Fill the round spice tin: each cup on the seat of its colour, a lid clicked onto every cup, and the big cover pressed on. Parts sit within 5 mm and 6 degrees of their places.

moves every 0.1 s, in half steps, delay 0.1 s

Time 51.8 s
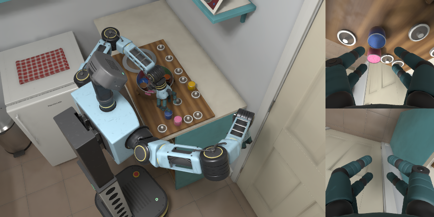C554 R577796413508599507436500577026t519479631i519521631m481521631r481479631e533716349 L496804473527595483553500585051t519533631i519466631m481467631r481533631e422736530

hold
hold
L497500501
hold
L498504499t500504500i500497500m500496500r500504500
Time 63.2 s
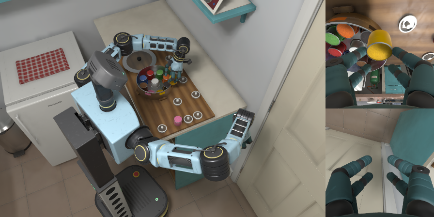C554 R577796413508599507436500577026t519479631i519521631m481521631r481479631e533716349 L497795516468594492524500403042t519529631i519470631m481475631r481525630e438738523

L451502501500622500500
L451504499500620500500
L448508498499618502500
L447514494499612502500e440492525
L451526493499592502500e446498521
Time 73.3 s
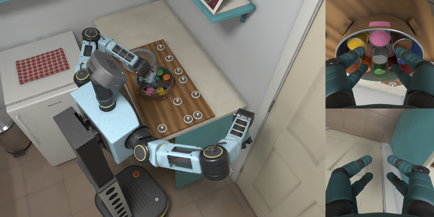C554 R577796414508599507436500577026t519479631i519521631m481521631r481479631e533716349 L469804515513594531407500536051t519533631i519466631m481469631r481531631e395739534

Lm500499500r500501500
hold
hold
hold
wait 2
L498500499
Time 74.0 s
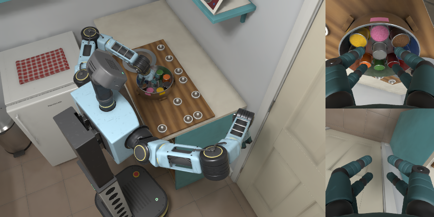C554 R577796414508599507436500577026t519479631i519521631m481521631r481479631e533716349 L469801515512594531407500536050t519533631i519467631m481468631r481533631e395738534

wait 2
L498500499 B501503499
B504513494
B509527487
B514541481
B517550478
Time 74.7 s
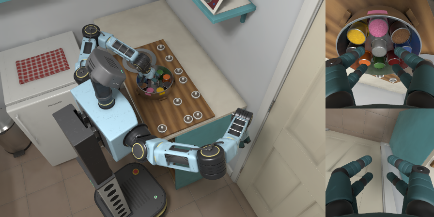C554 R575796416508599507438499578026t519479631i519521631m481521631r481479631e530716353 L469800520512594531408499539050t519533631i519467631m481468631r481533631e395738540

B518555476
B518555475
B517551476
B515543480
B511532486
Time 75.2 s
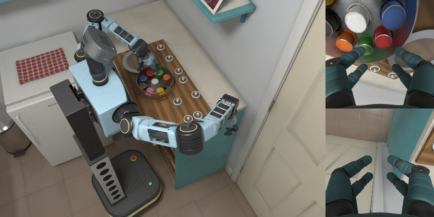C554 R564795432509599506445500584026t519479631i519521631m481521631r481479631e514716371 L468801546515594529412500547050t519533631i519467631m481468631r481533631e397738570

B506518492
hold
hold
hold
hold
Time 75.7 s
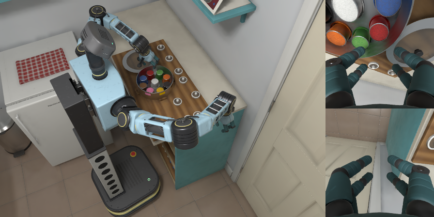C554 R562796435509599506447500585026t519479631i519521631m481521631r481479631e509716377 L468801550516594529413500548050t519533631i519467631m481468631r481533631e399738579

hold
hold
hold
hold
hold
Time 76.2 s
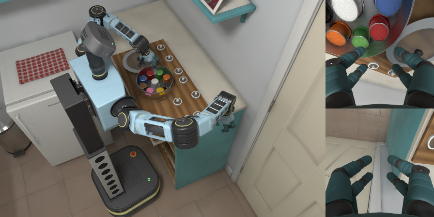C554 R562796436509599505447500585026t519479631i519521631m481521631r481479631e510716378 L468801551516594529412500548050t519533631i519467631m481468631r481533631e398738579

R500492481 L502496524498492499500t500489500i500511500m500511500r500489500
R503484463 L508492554496480501500t500497500i500505499m500504500r500495499
R507486439 L514494586493464502500t500496499i500506499m500506499r500494499
R509494422 L516496603492450504500t500495500i500506500m500505500r500494500
R509506427 L516500610490440503500t500495500i500505500r500496500
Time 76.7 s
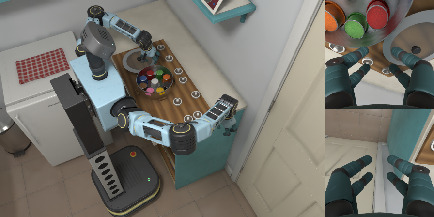C554 R563794428509599506447500585026t519479631i519521631m481521631r481479631e507717373 L470800561511595528406500535038t519527631i519473631m481474631r481526631e396738579

R506512443 L516500610491436501500t500496500i500505500r500496500
R501510468 L515500607489432500500i500504499m500503499r500496499
R498504487 L513500607490430498500t500497499i500505499m500505499r500494499
L511500604490428498500t500498500i500502500m500503500r500498500
L510502601491430497500t500497499i500504499m500504499r500497499
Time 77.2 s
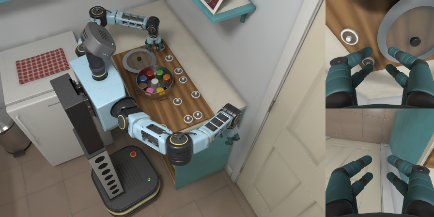C554 R565796419509599506447500585026t519479631i519521631m481521631r481479631e504723366 L474800585496598521401500485025t519521630i519480630m481480630r481519630e399739579

L512504602491430495500t500500501i500498501m500498501r500502501
L514510603492432493500
L515522605494438494500
L517534602496448494500
L512546579498462495500r500501500
